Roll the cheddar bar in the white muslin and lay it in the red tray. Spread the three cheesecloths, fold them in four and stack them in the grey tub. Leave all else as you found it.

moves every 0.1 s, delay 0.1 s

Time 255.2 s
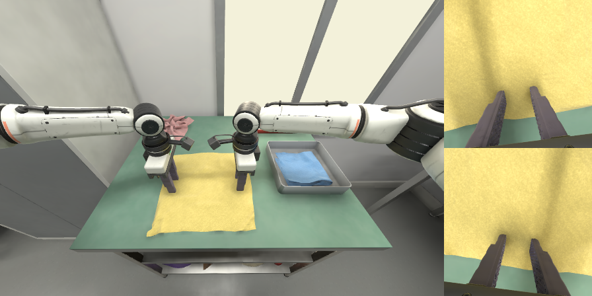C542 R518611326500600500497500600039e587533299 L460611324500600500504500400040e396527287 E500543

R500502499500500500493 L500503500500500500492
hold
L500502500500500500492
R501502500499500500504
hold
hold
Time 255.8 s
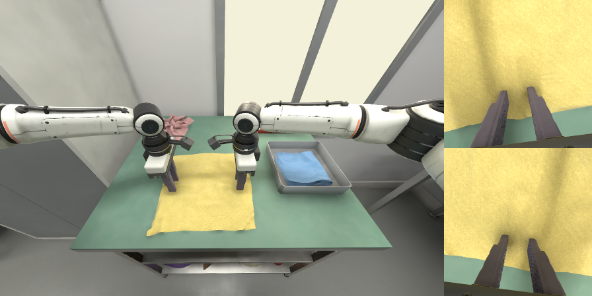C542 R518611326500600500497500600032e587533299 L460611324500600500504500400032e397527287 E500543

R501502500500500500494 L500502501500500500494
hold
L500503500
R500502500500500499504
hold
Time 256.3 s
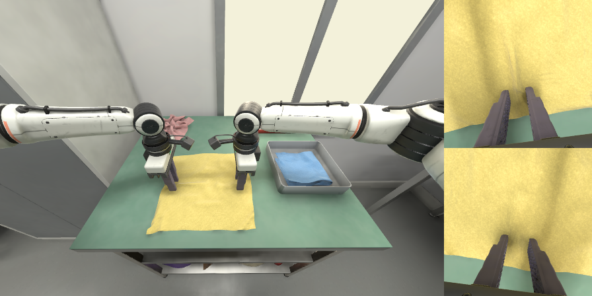C542 R518611326500600500497500600033e587533299 L460611324500600500504500400026e397527287 E500543

hold
R501502500500500500510
L499503500500500500503
R501502500500500500490
hold
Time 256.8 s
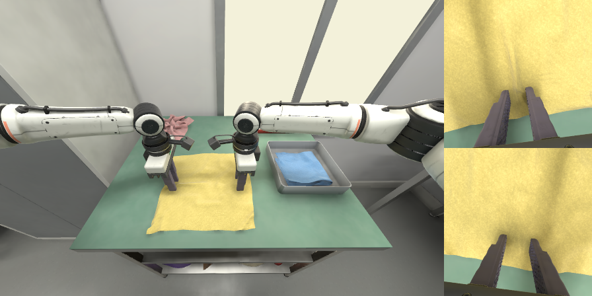C542 R518611326500600500497500600037e587533299 L460611324500600500504500400026e396527287 E500543

hold
L500503500500500501497
hold
L499503500500500500500
L499503500500500500509
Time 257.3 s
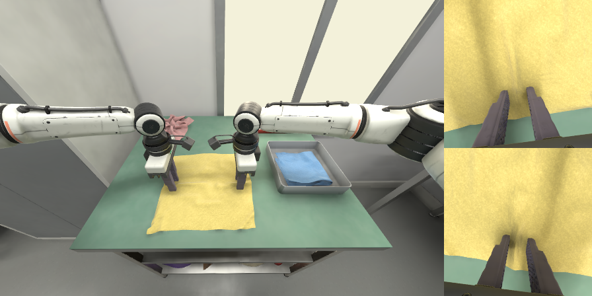C542 R518611326500600500497500600027e587533299 L460611325499600500503500400029e397527287 E500543

hold
hold
R500502501500500500492 L499503500500500500494
hold
L500502500500500500490
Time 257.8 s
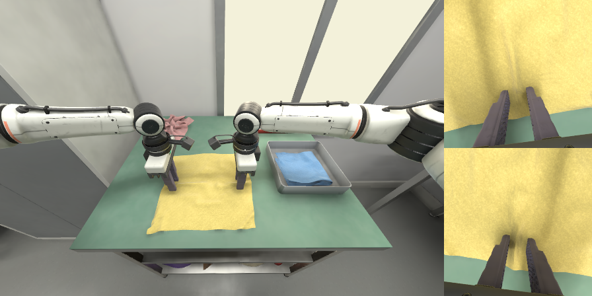C542 R518611326500600500497500600027e587533299 L460611325500600500503500400028e397528287 E500543

L499502500500500500490
R501502500 L499502500500500500490
L499502500500500500504
hold
R501502500499500499503
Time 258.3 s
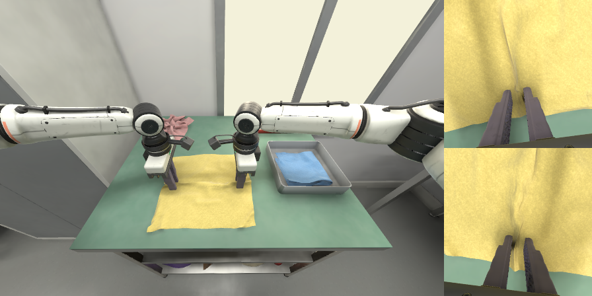C542 R518611326500600500497500600019e587533299 L460611324500600500503500400022e396528287 E500543

R501502500499500499495 L500502500500500501490
R500502500500500500500 L500503500500500501490
L500503500500500500490
R501502500500500500490
L499503500
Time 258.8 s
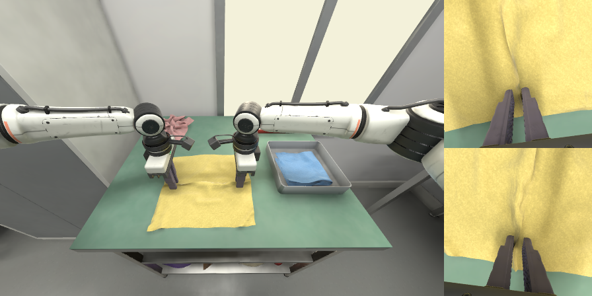C542 R518611326500600500496500600012e587533299 L460611325500600500503500400012e397528287 E500543

R501502500500500500504 L499503500500500500504
hold
hold
R501502500499500499497 L499503499500500501492
L499503499500500501492
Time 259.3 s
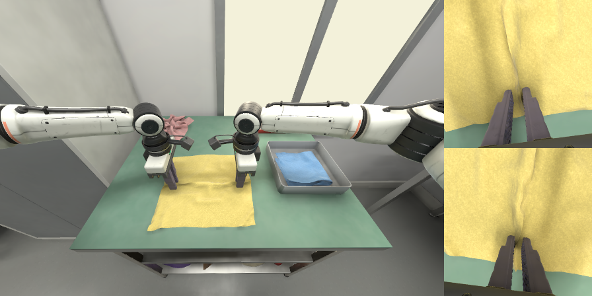C542 R518611326500600500496500600016e587533299 L460611325500600501503501400016e396528287 E500543

L499503500500500500492
R500502500 L499502500500500500503
R500502500500500500500
hold
hold
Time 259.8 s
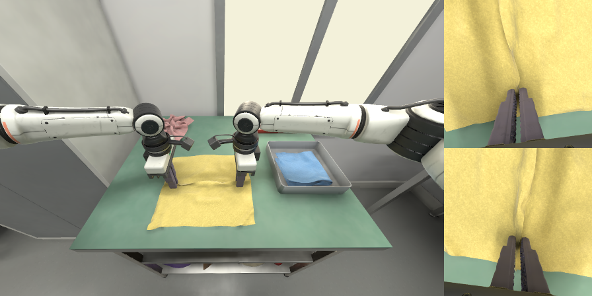C542 R518611326500600500496500600009e587533299 L460611324500600501503501400008e396528287 E500543

R500502500500500500495 L499502500500500500495
L500503500500500500495
L500503500499500500495
hold
hold
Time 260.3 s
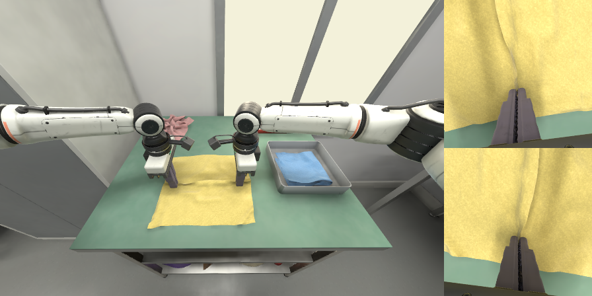C542 R518611326500600500496500600002e587533299 L460611324500600500503500400002e397528287 E500543

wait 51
R501494500 L499495501
R501485501e499489500 L499486501501500500500
R501475503501501500500 L501476503
R501471504 L502471504
R502471505501500500500 L502470506501501501500e503484499
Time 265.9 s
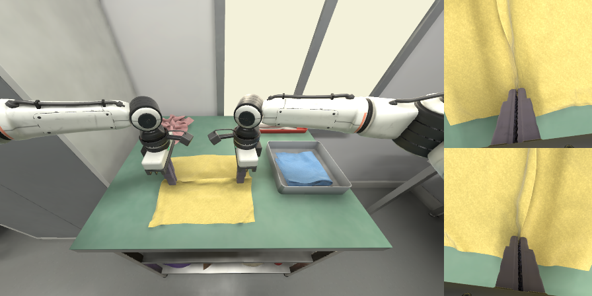C543 R518605327500600501497499600002e587530299 L460606325500600501504501400002e396525286 E500543

R502471506501500500500 L502471507502501501500e503485499
R503471507502501500500 L503472508502500500500e504488500
R503473509 L504473510502500500500e504488500
R504473512502500500500 L504473513502500500500e508487502
R506473515503500500500 L506472516503501500500
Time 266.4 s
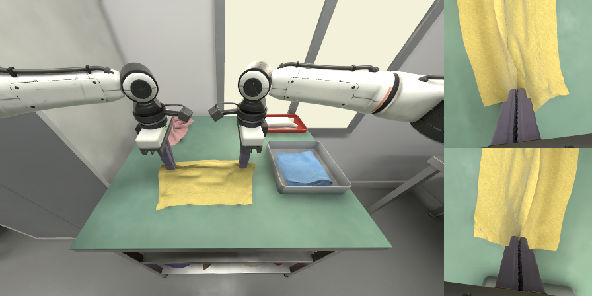C543 R519588331500600504498496600002e588521297 L461588330499600505503505400002e399517286 E500543

R507474517503501500500 L507473518503501500500
R507475520504501500500 L508476520503501500500
R508480521504500499500 L508480522504500500500
R508484522504500500500 L508485523504500500500
R508490523504501500500e498494499 L508490525504501500500
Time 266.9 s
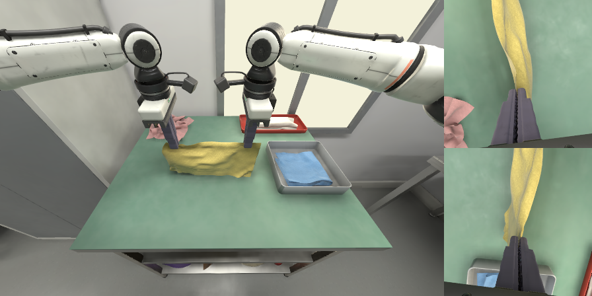C543 R523575341500599510498490599002e587516296 L465575340500599511502511401002e406512289 E500543

R508494525504501500500e498495499 L508493526504501500500
R508495527504501500500 L508495528505500500500
R508496527505500500500 L508497528505500500500
R507498523504500500500 L506498524504501500500e514498505
R506499518503501500500 L504499518503501500500
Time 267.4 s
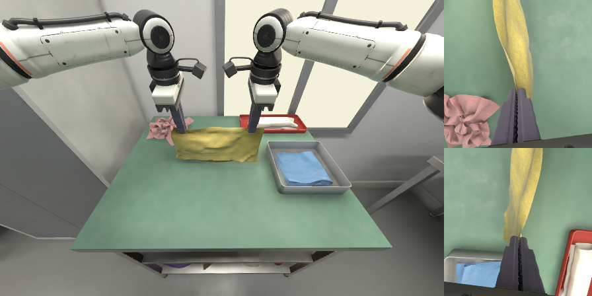C543 R527572354500599517499483599002e586515297 L469572354500599517501517401002e413512293 E500543

R503500510 L502499510
R501500503
L500500500501500500500
R500500500501500500500
R500500500
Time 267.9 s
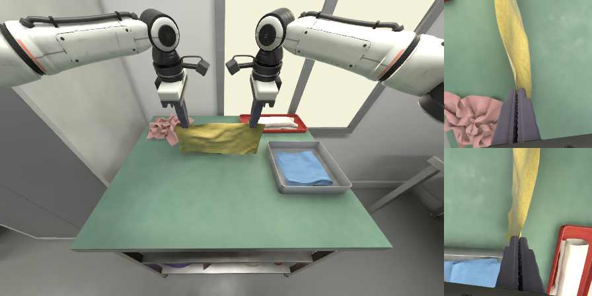C543 R529572359500598519500481598002e585516297 L470572358500598520500520402002e416511294 E500543

hold
hold
hold
hold
hold
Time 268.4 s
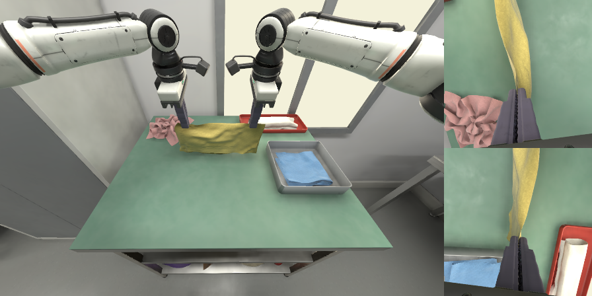C543 R529572359500598520500480598002e585516297 L470572358500598520500520402002e416511294 E500543

hold
hold
hold
R500504496 L500504496
R501510491501500500500 L500510491501500500500
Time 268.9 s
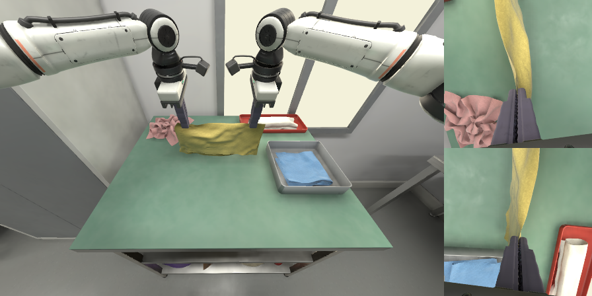C543 R529572358500598520500480598002e586516297 L470572358500598520500520402002e415511293 E500543

R501516485502500500500 L499516486502500500500
R500519481502500500500 L499519482503500500500
R499520480503500500500 L500520480503500500500
R500520479503500500500e514503495 L500520479503500500500
R501520479503500500500 L500520479503500500500
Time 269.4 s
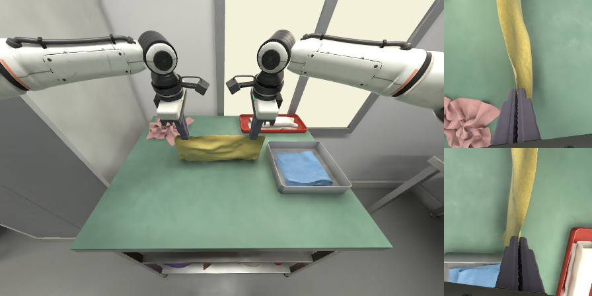C543 R529581349500597525500475597002e594519294 L470581349500597525500525403002e407514291 E500543

R500519479504500500500 L500520479504500500500
R500520479504500500500 L500520479504500500500
R500520479504500500500 L500519479504500500500e490503495
R500520478504499500500 L500519479504500500500e491501495
R500519478504500500500 L500519478504500500500e494504497
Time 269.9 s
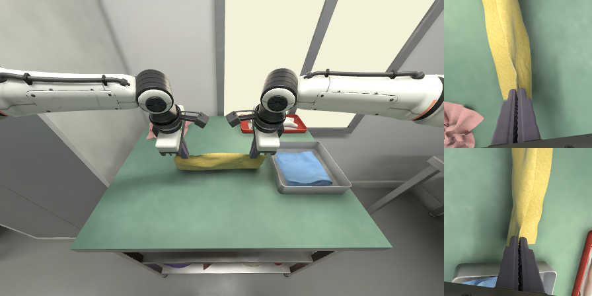C543 R529592338500595532500468595002e600523292 L470592338500595533500533405002e401517288 E500543

R500519478505500500500 L500519478505500500500
R500519478505500500500 L500519478505500500500
R500517478505500500500 L500518477505500500500
R501517477505500499500 L499516477505500500500
R500515476505500500500 L499515476505500500500
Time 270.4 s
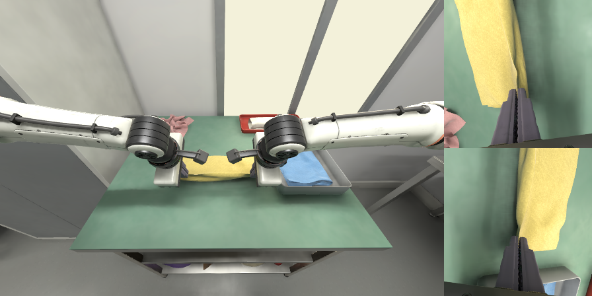C543 R529601327500591541500459591002e603526291 L470601327500591541500541409002e399520287 E500543

R500513475505500500500 L500514475505500500500
R500511474504500500500 L500511474504500500500
R500509474e493503504 L500508474
R500506478e494502503 L500506478
R500503484 L500504484
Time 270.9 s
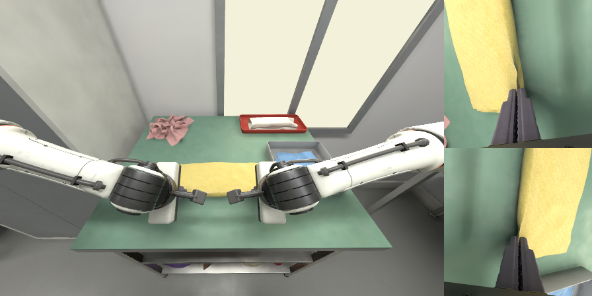C543 R529609312500588548500452588002e601532293 L470609312500588548500548412002e400526289 E500543

R500501491 L500502491
hold
hold
hold
R500500500501500500514 L500499500501500500514
hold
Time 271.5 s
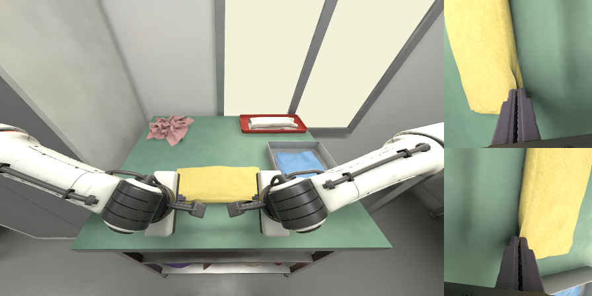C543 R529608309500588547500453588002e600531293 L470609309500588548500548412002e400526289 E500543

R500499499
R500499499500500500516 L499499499499500500516
R500497498 L500497497
R500494496499500500500 L500494496
R500487492497500500500 L500488492498500500500
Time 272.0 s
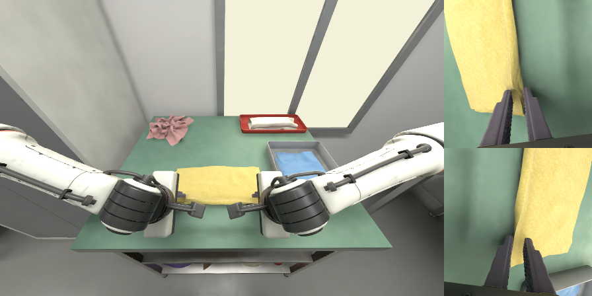C543 R529607308500588548500452588018e600531293 L470608308500588548500548412018e400525289 E500543

R500481490494500499500 L500481490495500500500e498483495
R501475493491500499500 L500474493491500501500e494478492
R500472498489500500500 L500472498489500501500e492480490
R500481500492500501500 L500481500492500500500e494487492
hold
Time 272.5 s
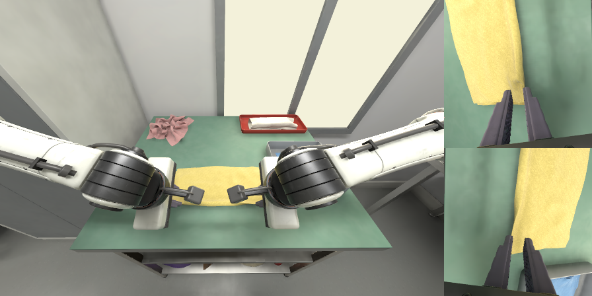C543 R529597305500593537500463593018e602524291 L470597305499593537500537407018e398518286 E500543

hold
L500501500
R499500500
R498500501499503500500 L498500501499499500500
R496499503499505501503 L496499503499498499503
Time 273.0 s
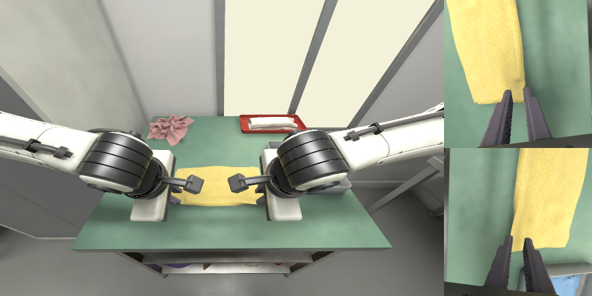C543 R529595305500594534500466594018e603523290 L470596305499594535500535406018e397516285 E500543

R493498506498508502500 L493498505498497499500
R491498507497511503506 L490497506498496499505
R489498509497513503500 L487497509498495499500
R489498509497515504509 L486497509497494499500
R488498509496516504500 L486496510497494499500
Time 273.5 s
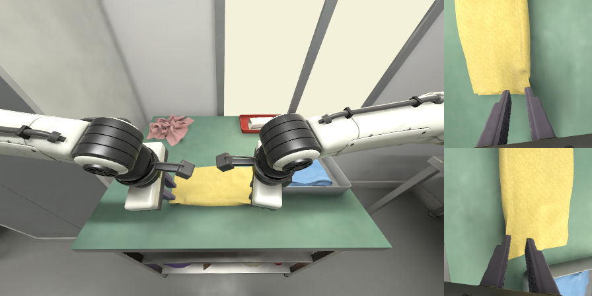C543 R524594308502596529520471594027e599523293 L465594308499595531508531405023e393517282 E500543

R488499509496516504503 L486496510497494499505
R488499510497516504500 L485497510497494499500
R488499509497515504500 L485497509497494498500
R488500508496515504500 L486496509497494498500
R488500508496516504505e490500504 L486496509497494499504
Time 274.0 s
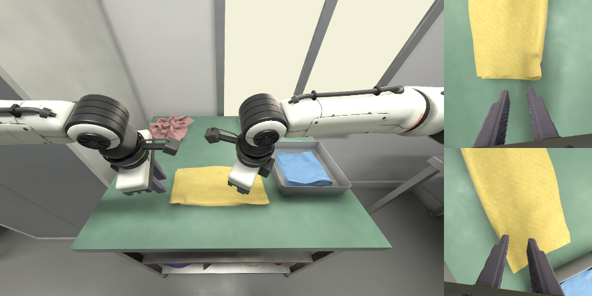C543 R518594313502598521549480585030e592524296 L457592313499597525519524405028e387518276 E500543

R489500508497516504500e492498503 L486496510497494499500
R489500508497516504500 L486496510497494499503
R489500508497516504500 L486497509497494499500
R489501508497516503503 L486497509497494499500
R488502508497516502500 L486497509497494499500
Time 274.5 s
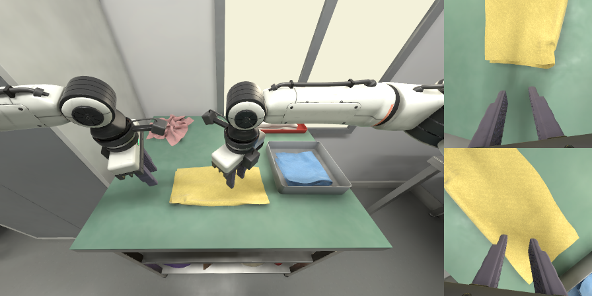C543 R511594318501599513576491564038e585525299 L449590319498598518532517407035e383520272 E500543

R488503508497516501500 L486496510497494499504
R488504508497516501500 L486496510497494499500e497498496
R488505508498516501500 L486497509497494499500e497498496
R489506508498516501500 L487497508498495499500e498499497
R489507507498516502503 L489497507498496499503
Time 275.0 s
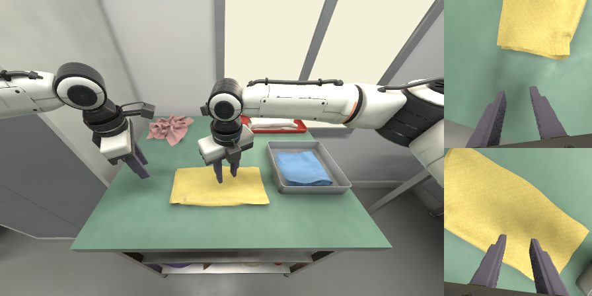C543 R505596322502600508591495541038e578527301 L442588323499599513541512410039e382519271 E500543

R490509506497516502500 L492498506498497499500
R491510505497516502500 L495499504499497500500
R492512504498516501500 L497499502
R494513503498516501500 L499499501500500500500
R496514502498513501500 L500500500
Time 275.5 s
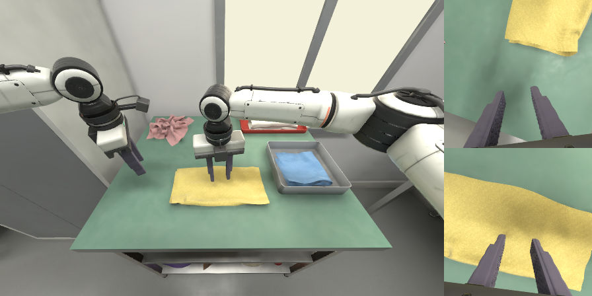C543 R500602325501600502600499509041e571532302 L438587326500599510546509411042e381520270 E500543

R499515501498510501500
R500517500499505501500
R500518500e501506501
R500514500
R500509500
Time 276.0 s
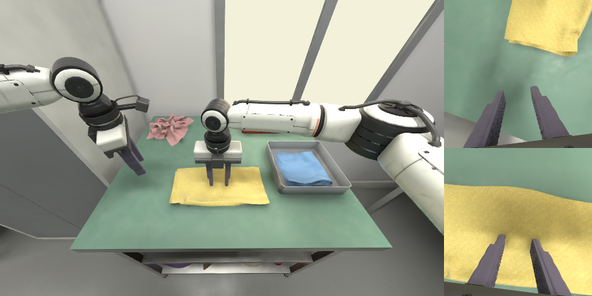C543 R500610325500600500600500499041e571535302 L438587325500599510545509411042e381520270 E500543

R500505500
hold
hold
R501502500500500500493
hold
R500502500500500500493
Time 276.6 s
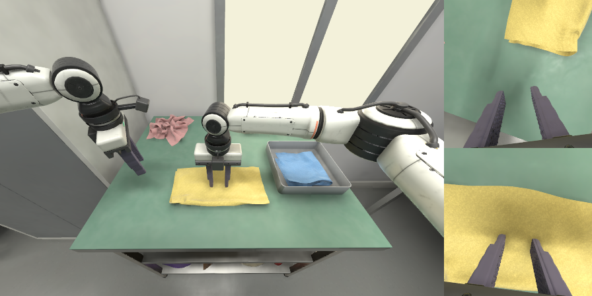C542 R500611325500600500600500499041e571536303 L438587326500599510545509411042e381520270 E500543

hold
R501502500500500499494
hold
hold
hold
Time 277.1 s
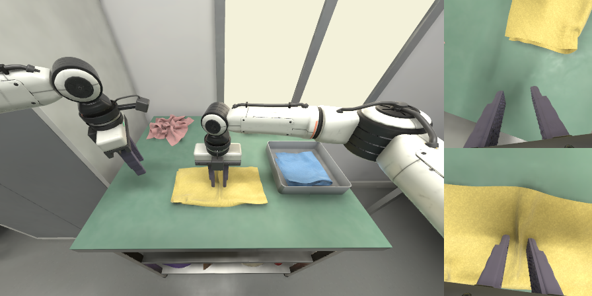C542 R499611325500600500600500499028e570536303 L438587326500599510545509411042e381520270 E500543

R501502500500500500494
hold
hold
R501502500499500500493
hold
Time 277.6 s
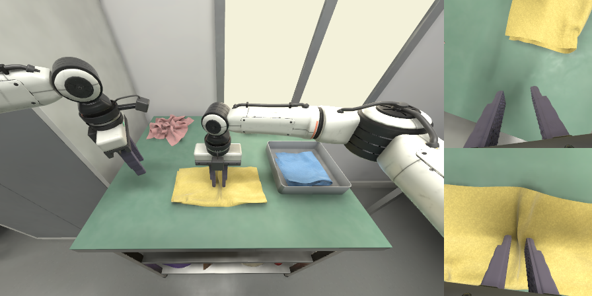C542 R499611325500600500600500499016e571536303 L438587326500599510545509411042e381520270 E500543

hold
hold
R500502500500500499495
hold
hold
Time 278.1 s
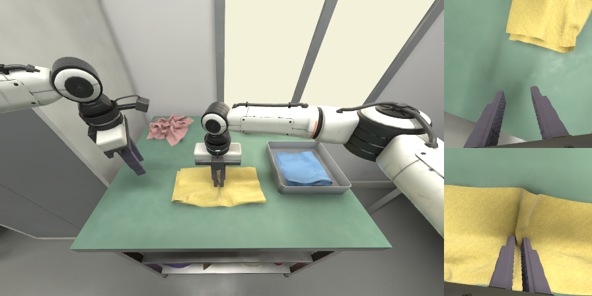C542 R499611325500600500600500499011e570536303 L438587326500599510545509411042e381520270 E500543

hold
R501502500500500500495
R501502500500500500495
R501502500500500500495
hold
hold
